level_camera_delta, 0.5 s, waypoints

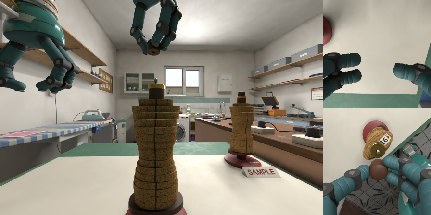R -17 -124 221, 3 100 -1, 78 -3 -62, 17, tips 0 -17 145, 12 16 146, -12 17 146. L -236 -29 213, -1 100 -1, -100 -1 -2, 38, tips 0 28 129, 12 -27 131, -12 -27 131. Base. Head -1 0. Camera 234, 0 0 100, 100 0 0

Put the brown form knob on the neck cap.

R505542503502500500485t500507498i500495499m500494498 L500500500500500500499t500500500i500500500m500500500 B500500500 E500500
